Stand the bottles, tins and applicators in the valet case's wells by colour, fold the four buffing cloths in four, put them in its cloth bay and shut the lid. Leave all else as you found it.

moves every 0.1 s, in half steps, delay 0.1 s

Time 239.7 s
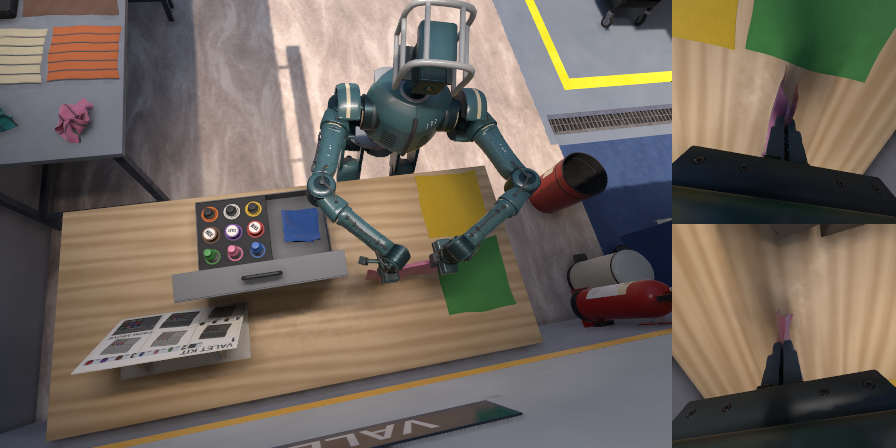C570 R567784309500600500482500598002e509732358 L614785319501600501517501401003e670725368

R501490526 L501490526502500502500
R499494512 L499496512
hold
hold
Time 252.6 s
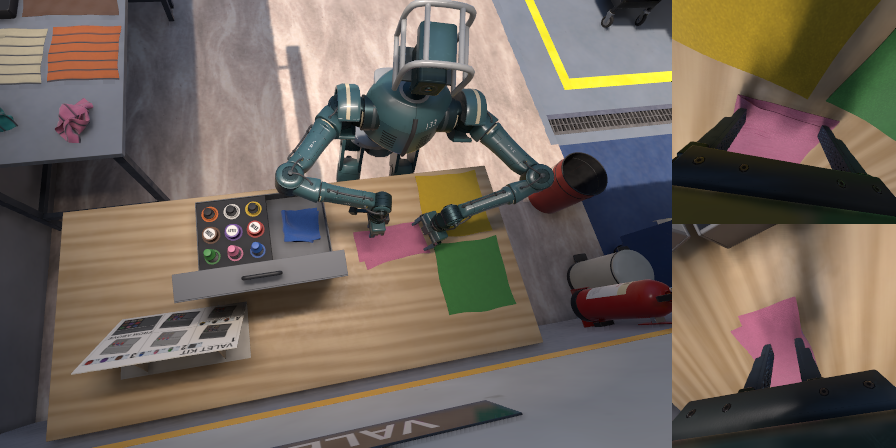C570 R563799348502599489496512599030e488737366 L615816351482598494537501407100e692738380

R516506512499536494500 L492476485500522500500
R517506510501534494500 L488484483500528498493
R517506510502532496500 L485488480500534498500
R513506509500528496500 L485492480500536500493e480492484
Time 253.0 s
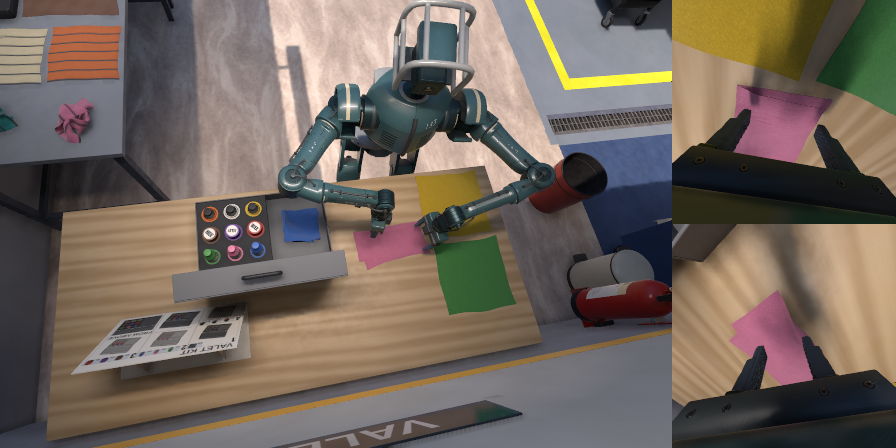C570 R566800350504599488521511597050e490739365 L614811347481598497519501402086e689736378

R511506509500526496500 L485494480500536500500
R513506509500526496500 L485494480498534500493
R513506509502526496500 L485494480498534500500
R513506509502528496500 L487494479500536498493
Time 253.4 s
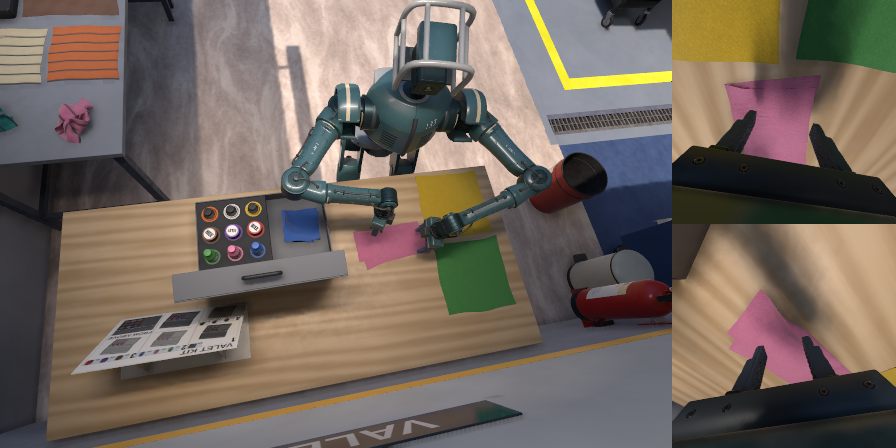C570 R568801352504599487540511591050e492740364 L610810343481598502493501400072e685736375

R513506507500528496500 L485494480500536498500
R513506507500526496500e511502495 L485496480500536498493
R513504507500524496500e509500495 L487496479500534500500
R513506509500524496500e511502495 L485494480498534500493
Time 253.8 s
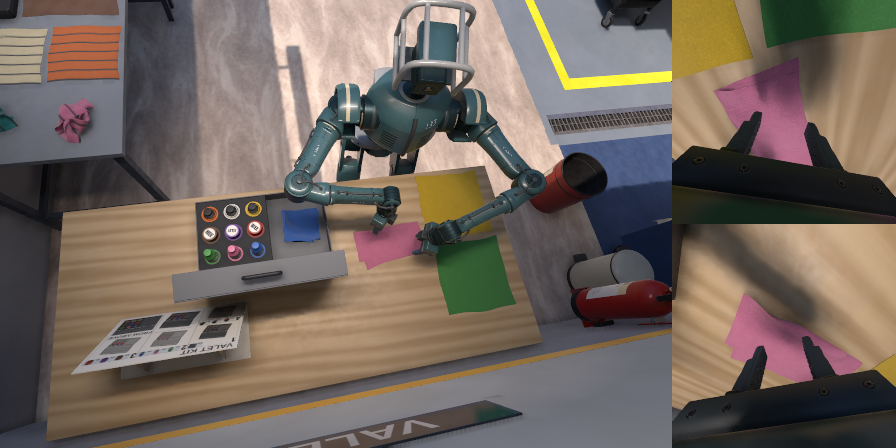C570 R571802354504599486558509581050e495741363 L608808339483598507467501405058e679736371

R513506509502524496500 L486496482498536500500
R513506507502526496500 L484496484500536500500
R513508505500526496500 L484500486500534498500
R513508505500526496500 L482502486498534498500
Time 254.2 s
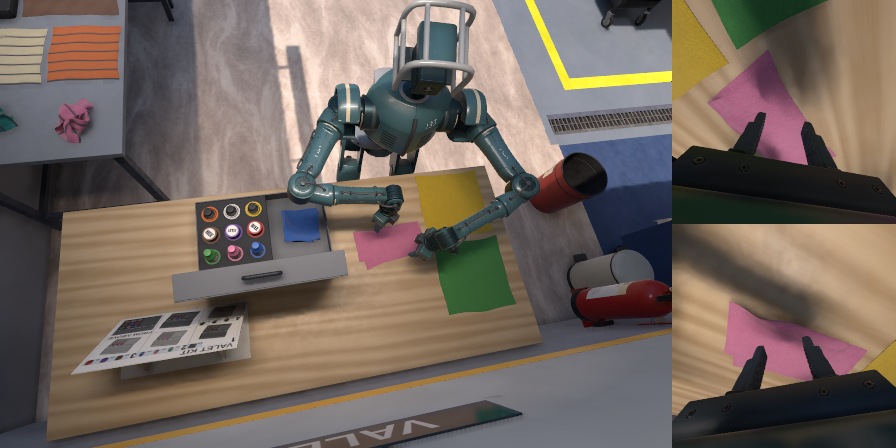C570 R574804355504599486572507569050e497743361 L604808335485598512444501417051e674738368

R513508505500524496500 L479506490500536498500e466498486
R513510505500526496500 L477508495500536500500
R515512504500526496500 L475510495500536500500
R517512504502526496500 L475514497500534500500
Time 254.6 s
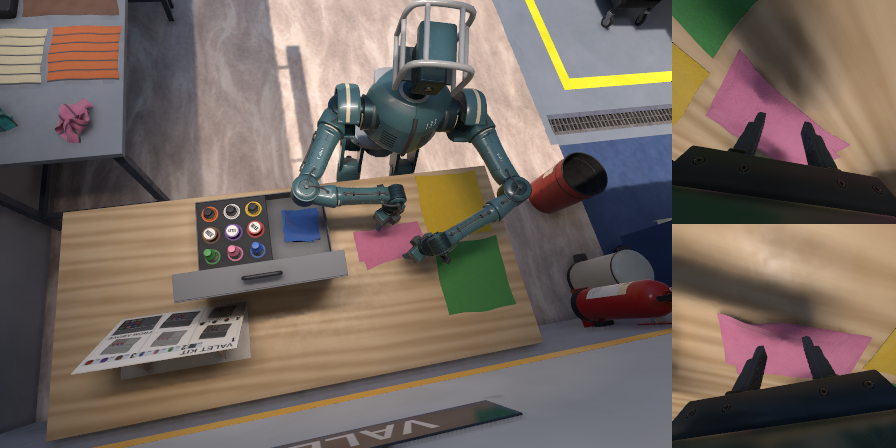C570 R577806356504599485584505554050e500745360 L600809333488598515425501434051e666739365

R515512504502526496500 L473514497498534498500
R514512502500524496500 L474512499498536498500
R514512502500522496500 L474512499500536500500
R514510502500522496500 L474512499500536500500
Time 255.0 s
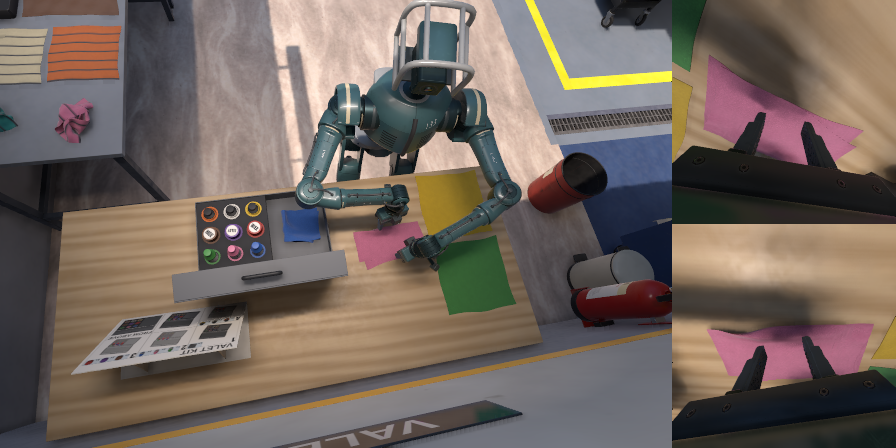C570 R580808357504599484593502538050e503748360 L594811333493598517410501456051e659741363

R512510503500522496500 L475512497500534500500
R510508501500518496500 L480510498500526500500
R506506501500512498500 L488506499500516500500
L494502499498508500500
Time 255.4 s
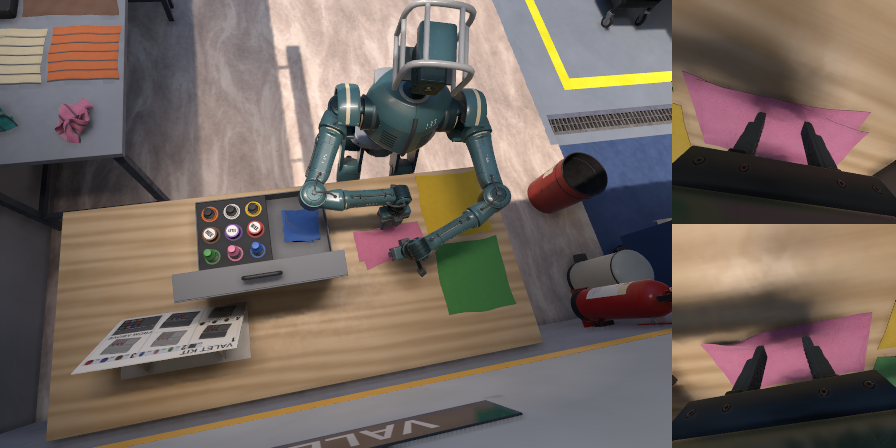C570 R582810357504599483597500524050e506750359 L590814332497598519403501476051e653743362

hold
hold
hold
L500512502500500500500
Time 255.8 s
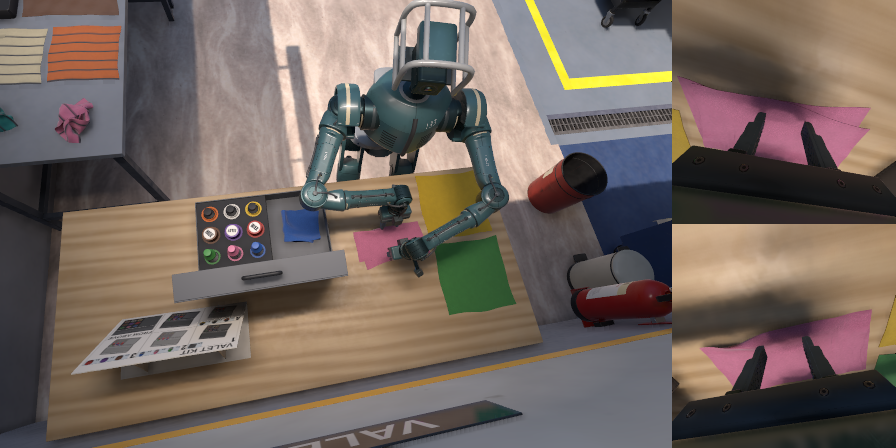C570 R582810357504599483597500523050e506750359 L589814332497598518402501479051e653743362

L498524502500502500500e496506500
L498528502e492508499
L498524502500502500500
L500518504
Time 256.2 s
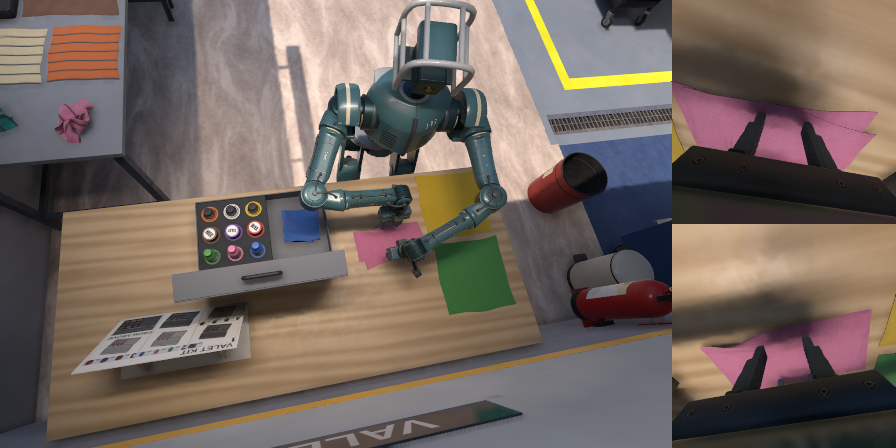C570 R582810357504599483597500523050e506750359 L589819333497598518402501480051e652745362

L500512502
L502508504
L505508505500498500500
L505508507502496500500
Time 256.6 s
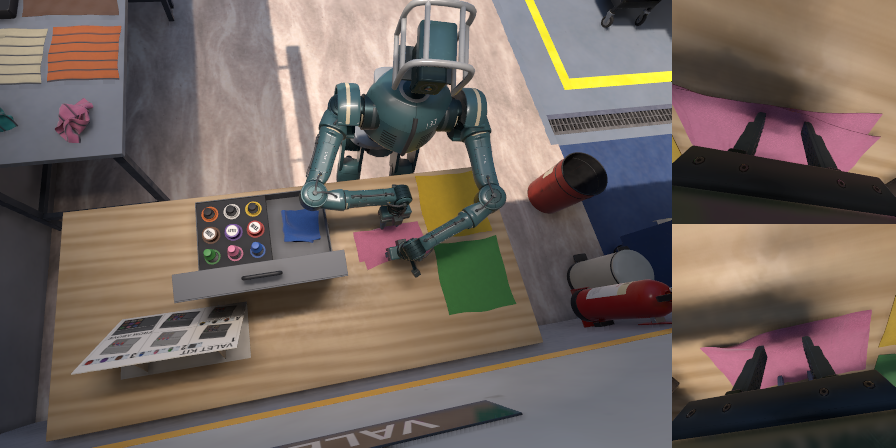C570 R582810358504599483597500523050e506750359 L589819333497598518402501480051e652745362

L507508511502494500500
L510508513502492500500
L510508513500492500500
L509508511500492500500
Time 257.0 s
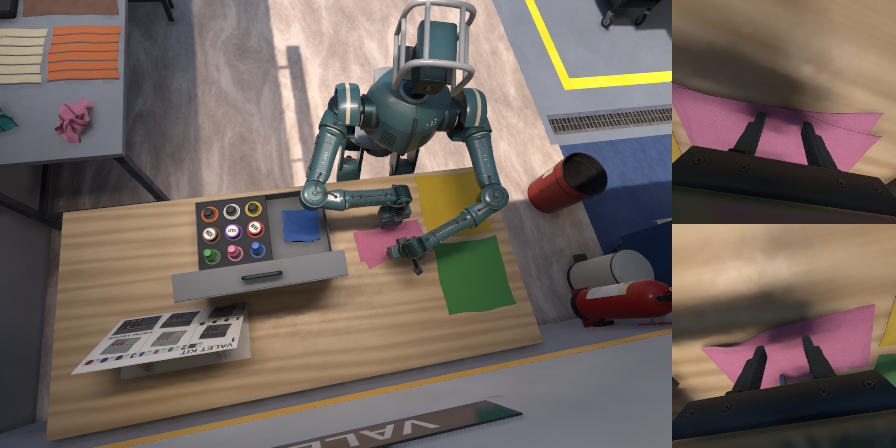C570 R582810358504599483597500523050e506750359 L590819335496598518403501475051e655745362

L509508511502494500500
L507508507502496500500
hold
L502508504
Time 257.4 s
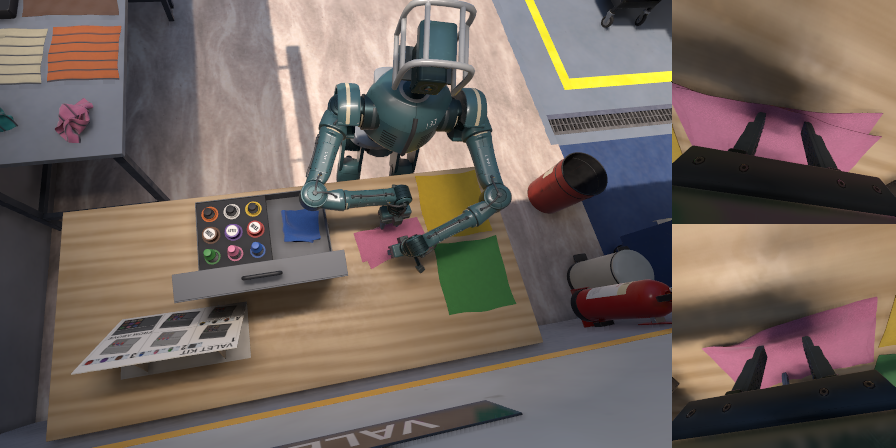C570 R582810358504599483597500523050e506750359 L591819336496598517404501472051e656745363

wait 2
R499502506 L500496502
R497502512 L496484498502502500493
R496500515 L481478492500512500500
R494500515 L468478488500522500495
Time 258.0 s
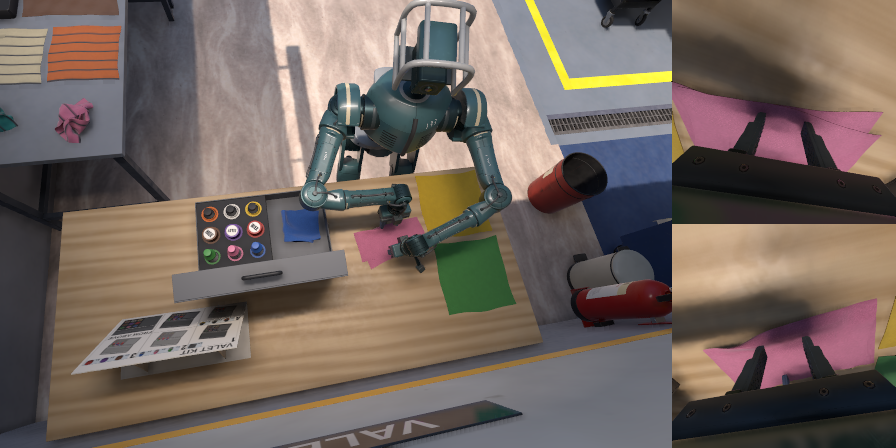C570 R582811359504599483597500523050e505751359 L591817336496598518404501474044e655744362

R494500515 L462486486500528500500
R496500515 L462494486500530500500
R496500515 L462498486500532500500
R496502517 L462500484500532500500e443498499
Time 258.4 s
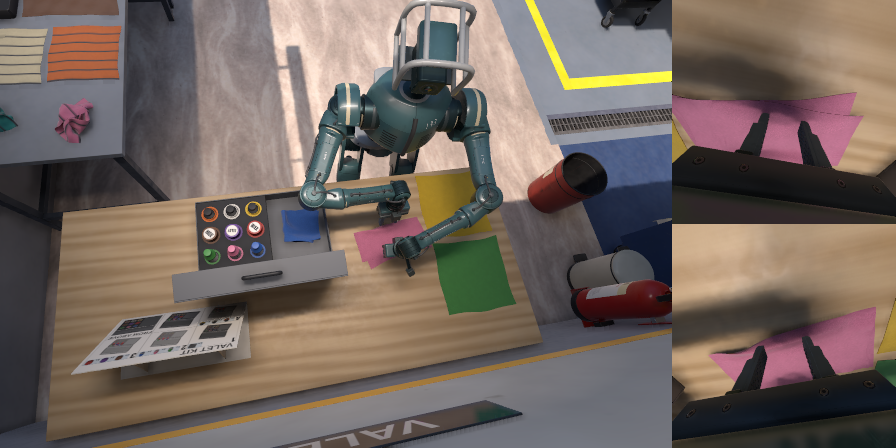C570 R581810362504598483597500523050e505751360 L583815333500598519400501494041e644745361

R494502515e498498500 L460500485500530500500
R496500515e496494498 L460498487500530500500
R496498515 L462498486498530500500
R496500515 L462498484498532500500
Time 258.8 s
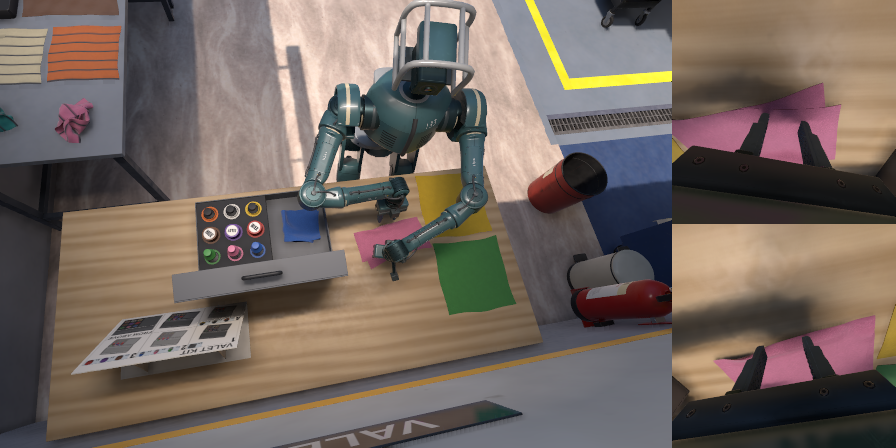C570 R580811365504599483597500523050e504750360 L575815330504598519401501517041e631745362

R497500508 L462498484500532500500
L464502486500528500500
R500500500 L477512491498518500500
L489524495
